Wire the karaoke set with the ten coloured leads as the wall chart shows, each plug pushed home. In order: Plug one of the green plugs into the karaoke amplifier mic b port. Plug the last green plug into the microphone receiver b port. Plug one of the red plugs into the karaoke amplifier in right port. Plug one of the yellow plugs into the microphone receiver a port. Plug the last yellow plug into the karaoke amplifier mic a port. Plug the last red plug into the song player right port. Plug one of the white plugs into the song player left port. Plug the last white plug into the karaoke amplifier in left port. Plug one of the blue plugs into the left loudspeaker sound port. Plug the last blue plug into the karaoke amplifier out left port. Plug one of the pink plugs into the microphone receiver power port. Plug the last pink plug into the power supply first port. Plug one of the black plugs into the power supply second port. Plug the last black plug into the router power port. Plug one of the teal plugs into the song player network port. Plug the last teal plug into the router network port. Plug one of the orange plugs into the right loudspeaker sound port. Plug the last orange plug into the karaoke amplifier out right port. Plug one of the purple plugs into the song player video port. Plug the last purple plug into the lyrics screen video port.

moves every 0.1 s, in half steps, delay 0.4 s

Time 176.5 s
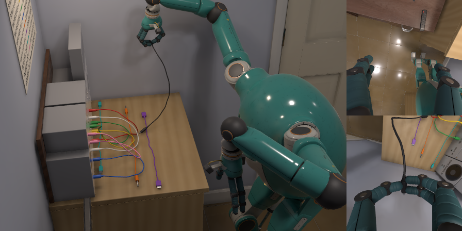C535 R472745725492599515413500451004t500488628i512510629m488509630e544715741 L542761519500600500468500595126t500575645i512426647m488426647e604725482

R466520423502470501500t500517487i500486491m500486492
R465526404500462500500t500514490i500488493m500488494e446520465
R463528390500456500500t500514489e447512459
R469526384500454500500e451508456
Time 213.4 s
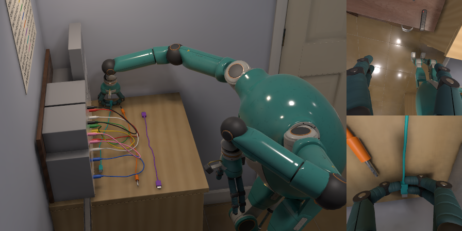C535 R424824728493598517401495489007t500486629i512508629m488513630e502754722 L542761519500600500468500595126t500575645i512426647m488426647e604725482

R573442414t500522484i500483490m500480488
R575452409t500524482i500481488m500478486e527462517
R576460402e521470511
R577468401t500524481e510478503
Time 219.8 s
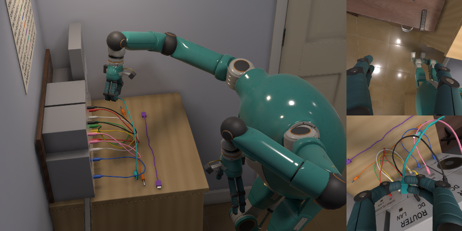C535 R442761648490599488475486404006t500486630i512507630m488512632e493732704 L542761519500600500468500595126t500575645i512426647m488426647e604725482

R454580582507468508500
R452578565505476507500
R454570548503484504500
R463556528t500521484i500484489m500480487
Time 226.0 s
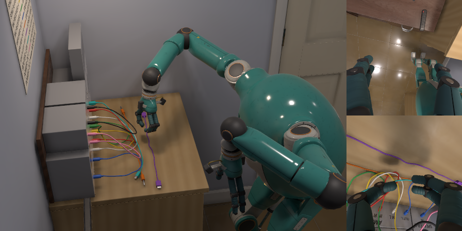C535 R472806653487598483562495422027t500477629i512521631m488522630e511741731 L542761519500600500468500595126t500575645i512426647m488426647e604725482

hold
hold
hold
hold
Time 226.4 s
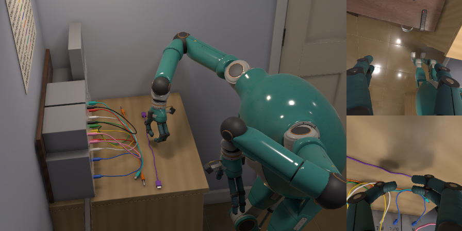C535 R481811648488598483563494423027t500477629i512521631m488522630e509744729 L542761519500600500468500595126t500575645i512426647m488426647e604725482

R499502502
hold
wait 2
B499500505
B499499518
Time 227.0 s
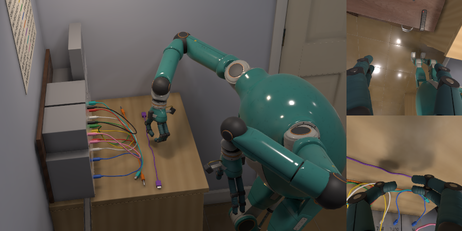C535 R481812648488598483563494423027t500477629i512521631m488522630e509744729 L542761519500600500468500595126t500575645i512426647m488426647e604725482

R501500498 B499497536
B499496551
B499495557
B499496556
B499496547
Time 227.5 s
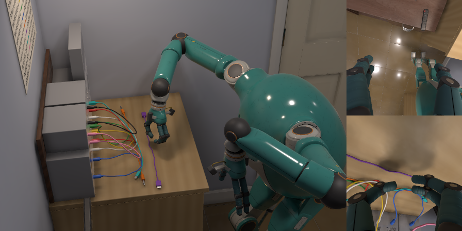C535 R480812644489598482566494425027t500477629i512521631m488522630e507744727 L546761517500600500465500593126t500575645i512426647m488426647e607725483

B499498531
B500499512
hold
hold
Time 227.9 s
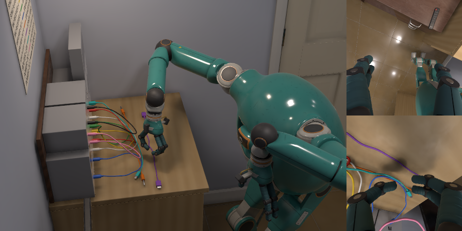C535 R478812625492598481577494437027t500477629i512521631m488522630e491744712 L564761511500600500450500586126t500575645i512426647m488426647e629725487

hold
hold
R499500497
R491500486500498500500
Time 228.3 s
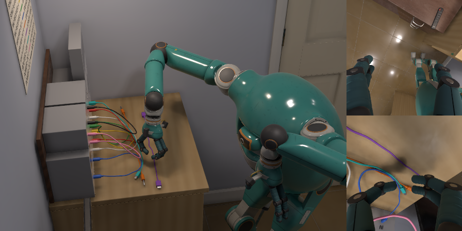C535 R477812621492598481580494440027t500477629i512521631m488522630e486744706 L568761510500600500446500584126t500575645i512426647m488426647e636725489

R484498474500494500500
R477500463503482499500
R472502458505472498500
R470506459505468498500
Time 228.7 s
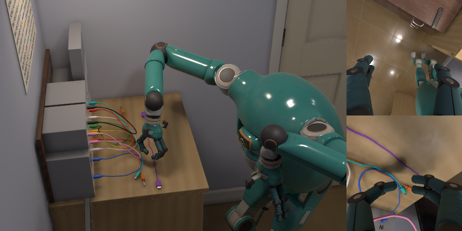C535 R477812621492598481580494440027t500477629i512521631m488522630e486744706 L568761510500600500446500584126t500575645i512426647m488426647e636725489

R470508462503468499500
R475512471503474499500
R483512477502482501500
R492508489502490501500
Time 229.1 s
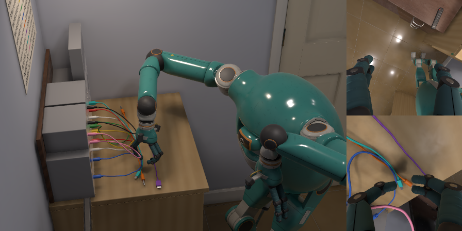C535 R472812613497598482588495453027t500477629i512521631m488522630e481748699 L568761510500600500446500584126t500575645i512426647m488426647e636725489

hold
hold
hold
hold
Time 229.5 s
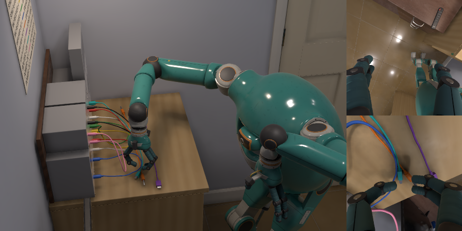C535 R468814607500599484595495469027t500477629i512521631m488522630e478753691 L568761510500600500446500584126t500575645i512426647m488426647e636725489

R499504497500494500500t500503500i500499500m500499500
R501506494502486501500t500507497i500495498m500495498
R505508491503480499500t500503499i500498499m500498499
R504508488504474500500t500507497i500494498m500494498
R506510485506468501500t500499501i500499500m500499500
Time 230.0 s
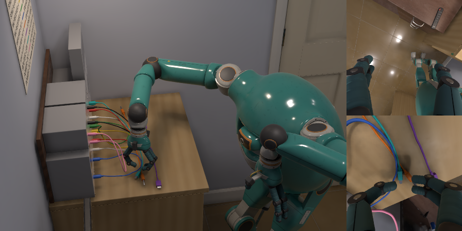C535 R468814607500599484595495470027t500477629i512521631m488521630e478753690 L568761510500600500446500584126t500575645i512426647m488426647e636725489

R507512483506462501500t500504499i500495499m500495499
R509512482506458501500t500496503i500502502m500502502
R509512482506458501500t500497502
R508514481505462503500
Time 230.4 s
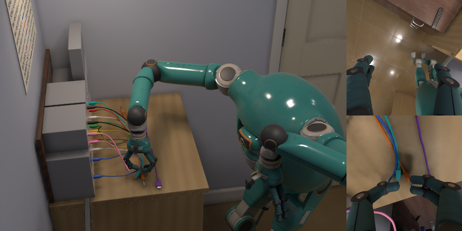C535 R468816605503599487599495486016t500484627i512517629m488517629e477755687 L568761510500600500446500584126t500575645i512426647m488426647e636725489

R506516485505466503500
R506520489504476502500e496504478
R503528495504484502500t500505500i500495500m500496500
R502528496t500506500m500495500
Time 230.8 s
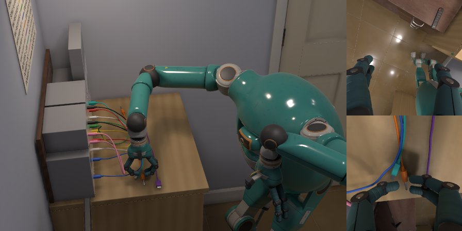C535 R470819601505600493598496517019t500481629i512518631m488518630e475757680 L568761510500600500446500584126t500575645i512426647m488426647e636725489

R500522500i500495500m500495500
R500512500t500503500i500495500m500495500
Rt500498500i500499500m500495500
Rm500495500
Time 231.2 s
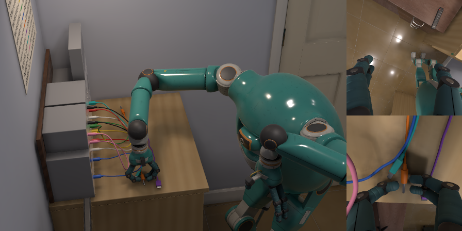C535 R471824599505600496594496533016t500483629i512516631m488517631e474759675 L568761510500600500446500584126t500575645i512426647m488426647e636725489

Rm500495500
R499506502i500501501m500495500
Rm500495500
Rt500504499i500497499m500497498
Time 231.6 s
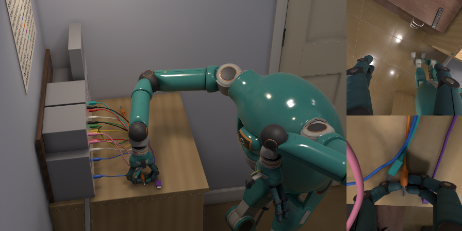C535 R471825599505600496595497533010t500485629i512514630m488511631e474760675 L568761510500600500446500584126t500575645i512426647m488426647e636725489

Rt500514493i500490495m500490493
Rt500521486i500483490m500484488
Rt500522484i500481489m500483487
Rt500520486m500483488
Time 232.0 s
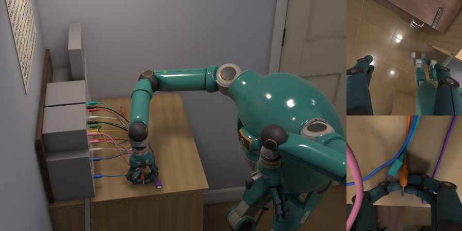C535 R471825599505600496594497533009t500484629i512514630m488506631e474760675 L568761510500600500446500584126t500575645i512426647m488426647e636725489

Rm500483489
R504494502i500481490
R510478503500498500500
R528470506500492500500
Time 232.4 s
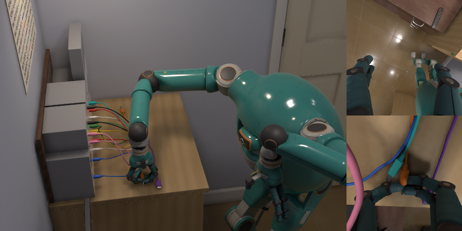C535 R471825599505600496594497533001t500490626i512512628m488504628e474760675 L568761510500600500446500584126t500575645i512426647m488426647e636725489

R553474515500482500500
R575482521500474500500t500517489i500484491m500485491
R584492526500470500500t500515491i500485492m500486493
R584502524501470498500t500513492i500487493m500488493
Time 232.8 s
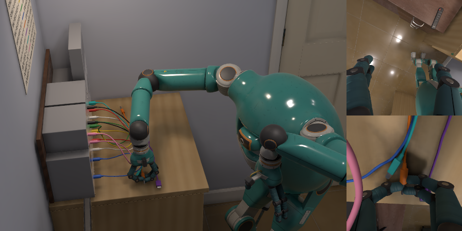C535 R473822599505600496594497534000t500490627i512511630m488504629e474759676 L568761510500600500446500584126t500575645i512426647m488426647e636725489

R579512521499474497500t500511493i500490495m500490494
R560522516499482497500t500510493i500492495m500492494
R537530511500490500500t500502498i500499498m500502498
R519526503t500493500i500507500m500512500e500508496
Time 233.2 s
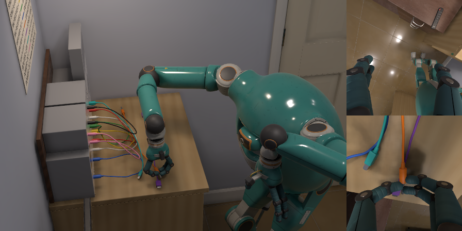C535 R489820604505600497586497552000t500489629i512510630m488504630e475757679 L568761510500600500446500584126t500575645i512426647m488426647e636725489

Rt500490502i500510500m500515501
R502504501t500489503i500510501m500514501
Rm500508501
Rt500495501i500505501m500503500
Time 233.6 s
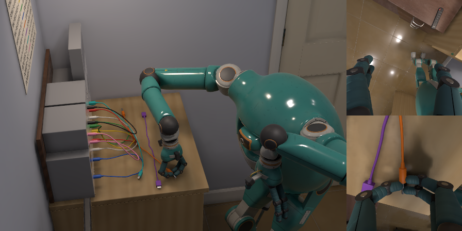C535 R500825608505600498579497561002t500489628i512511630m488506630e475760680 L568761510500600500446500584126t500575645i512426647m488426647e636725489

hold
hold
Rt500498501
R498494499i500501501
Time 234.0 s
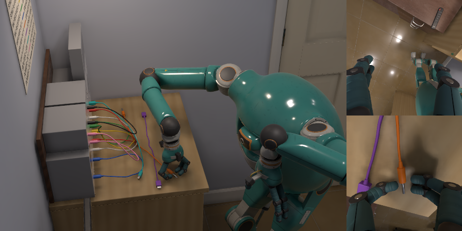C535 R500825608505600498579497561023t500480629i512520630m488520631e475760680 L568761510500600500446500584126t500575645i512426647m488426647e636725489

R498478499
R492460502499508497500t500501500i500499500
R479446509497522496500i500498500
R458450512496536495500
R437464512496544495500t500501500
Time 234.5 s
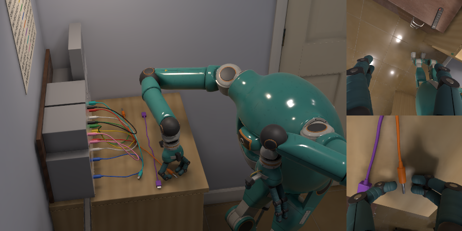C535 R500825608506600498579497561027t500477630i512522631m488520631e475760680 L568761510500600500446500584126t500575645i512426647m488426647e636725489

R422478506495550497500
R420490501493550496500
R424498498493546496500
R432504496494540499500
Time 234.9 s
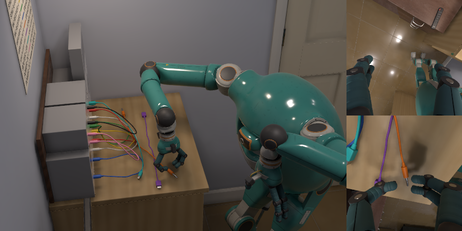C535 R496815609507600495587496549025t500478630i512521631m488520631e476754685 L568761510500600500446500584126t500575645i512426647m488426647e636725489

R445508493496530500500
R458512494497522501500
R474512498499514502500
R489506499
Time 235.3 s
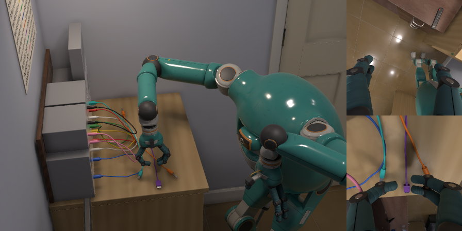C535 R479812609507599488599495515025t500478630i512520631m488520631e478752691 L568761510500600500446500584126t500575645i512426647m488426647e636725489

hold
hold
hold
hold
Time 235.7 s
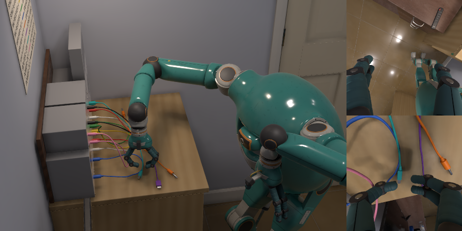C535 R470814608505599485600495497025t500478630i512520631m488520631e478753691 L568761510500600500446500584126t500575645i512426647m488426647e636725489

R499506502500506500500t500502499i500498499m500498499
R498514504499512502500t500509496i500492497m500493497
R496520507500518504500t500502499i500498499m500498499e502498508
R494524506500522504500t500508496i500493497m500493497
R495530504501516503500t500499502i500501501m500500502
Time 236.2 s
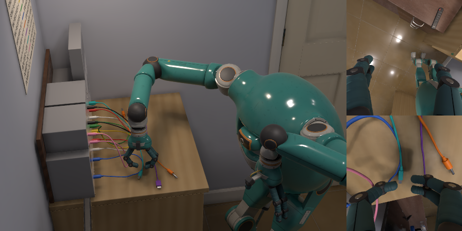C535 R469814608504599484600495496025t500478630i512520631m488520631e478753691 L568761510500600500446500584126t500575645i512426647m488426647e636725489

R498536504t500503499i500497499m500497500
R499534502500502500500t500497503i500503502m500502502
R500524500m500502501
hold
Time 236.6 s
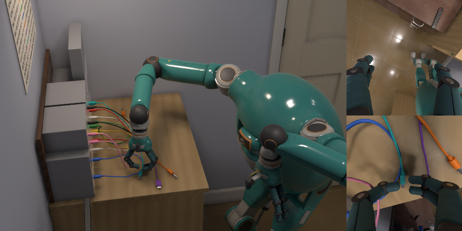C535 R468818609500599484599498484014t500484627i512515629m488516629e478753692 L568761510500600500447500584126t500575645i512426647m488426647e636725489

R500504500t500498501i500501501
Rt500503501i500496500m500496500
Rt500504501i500495500
Rm500495500
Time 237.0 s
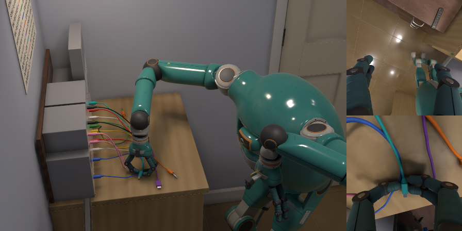C535 R468825609499599484598498480014t500484629i512516630m488515630e478756692 L568761510500600500446500584126t500575645i512426647m488426647e636725489

Rt500500501i500495500m500498500
Rt500497501i500495500m500501500
Rt500502498i500497498m500496498
Rt500512493i500491494m500488494
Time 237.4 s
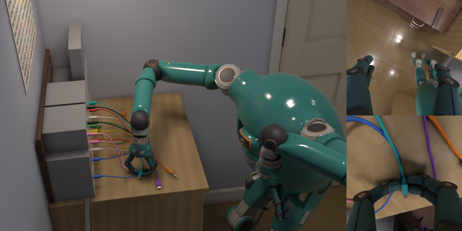C535 R468825609498599484598498480011t500486629i512514630m488514630e478756692 L568761510500600500446500584126t500575645i512426647m488426647e636725489

Rt500520486i500485489m500482489
Rt500522485i500483489m500481488
hold
Rt500522484i500483489m500480487
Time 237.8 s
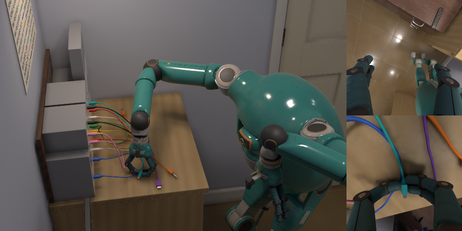C535 R468825609498599484598498480008t500486628i512510630m488513631e478756691 L568761510500600500446500584126t500575645i512426647m488426647e636725489

hold
Rm500479487
hold
hold
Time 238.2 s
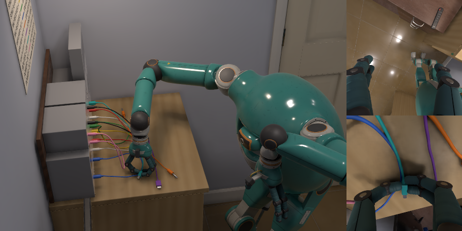C535 R468825609498599484598498480005t500488628i512508629m488512630e478756691 L568761510500600500446500584126t500575645i512426647m488426647e636725489

hold
R503488499
R506474501
R513460505
R524456510
R526462511t500522482i500482488m500478486
R522472509
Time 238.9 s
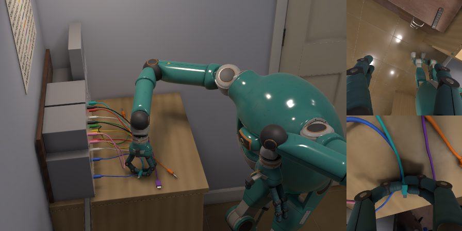C535 R468823609499599484598498480005t500488628i512508629m488512631e478756692 L568761510500600500446500584126t500575645i512426647m488426647e636725489

R515486506
hold
hold
hold
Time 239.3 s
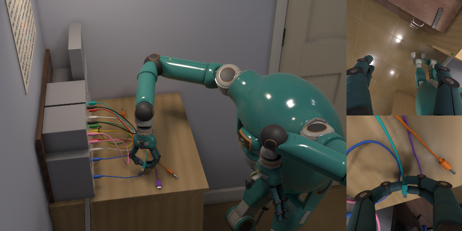C535 R473815611498599484598498480005t500488629i512508629m488512631e479752694 L568761510500600500446500584126t500575645i512426647m488426647e636725489

hold
hold
Re501512503
Re502530501
Re503542504
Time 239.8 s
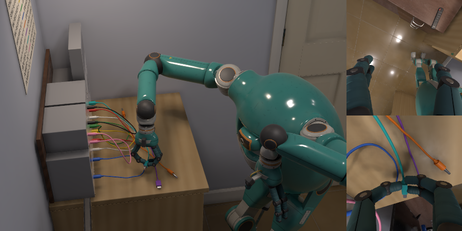C535 R474814612499599484598498480005t500488629i512508629m488511631e480751695 L568761510500600500446500584126t500575645i512426647m488426647e636725489

Re503548499
Re504550497
Re506552494
Re506554492
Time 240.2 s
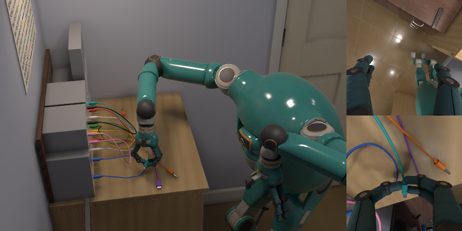C535 R474814611499599484598498481005t500488629i512508629m488511631e480754695 L568761510500600500446500584126t500575645i512426647m488426647e636725489

Re506550492
hold
hold
R500500500
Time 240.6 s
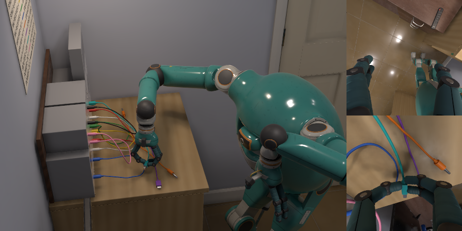C535 R474814611499599484598498481005t500488629i512508629m488511631e481764695 L568761510500600500446500584126t500575645i512426647m488426647e636725489

hold
hold
R514492512499506493500
R529482527496512486500
R542468545493518478500
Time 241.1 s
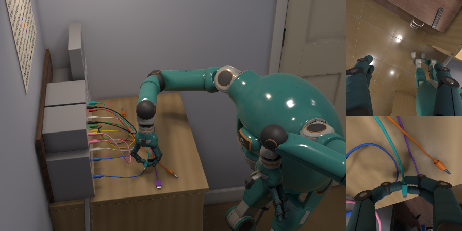C535 R474814611498599484598499481005t500488629i512508629m488511631e481771694 L568761510500600500446500584126t500575645i512426647m488426647e636725489

R548460559490522472500
R538454565487524468500
R526452566487526468500e555438588
R516452563486524470500e562418580
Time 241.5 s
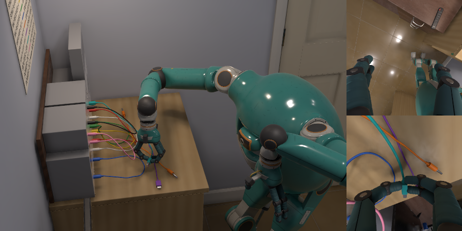C535 R478811615504598482596492475005t500488629i512508629m488511631e483769697 L568761510500600500446500584126t500575645i512426647m488426647e636725489

R506456553486522475500e557440564
R497460544487520477500e545496547
R494464542486518479500e538548536
R486460547485522476500e536570530
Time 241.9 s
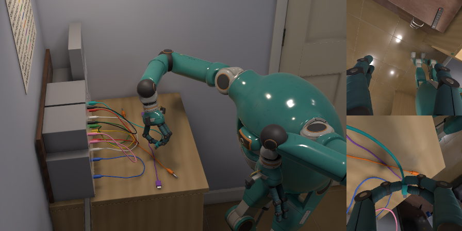C535 R487801629522593471586468460005t500488629i512508629m488511631e492758715 L568761510500600500446500584126t500575645i512426647m488426647e636725489

R470448557479528471500
R455440564470534466500
R440438561466536466500
R432444552465536468500
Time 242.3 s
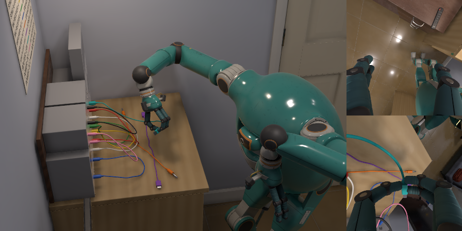C535 R486792638532585458572450452005t500488629i512508629m488511631e503755727 L568761510500600500446500584126t500575645i512426647m488426647e636725489

R423450543463538471500
R415456537459538474500
R408462528458536478500
R402468523458536480500
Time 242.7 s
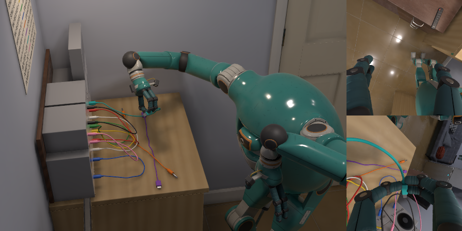C535 R476779650536564432544424452005t500488629i512508629m488511631e510769731 L568761510500600500446500584126t500575645i512426647m488426647e636725489

R392478515457538484500
R392488507457536487500
R396498499462532491500
R411508493470526493500
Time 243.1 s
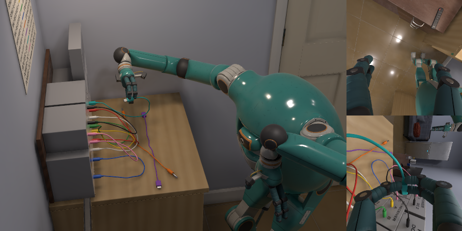C535 R456768657524533409516406470004t500488629i512508629m488511631e510776729 L568761510500600500446500584126t500575645i512426647m488426647e636725489

R435512490480518496500
R459510492487512500500
R480506494
hold
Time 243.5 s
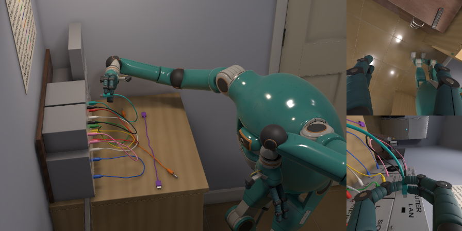C535 R433765658502503400502400497004t500488629i512508629m488511631e505784721 L568761510500600500446500584126t500575645i512426647m488426647e636725489

hold
hold
hold
R499500502503500499500
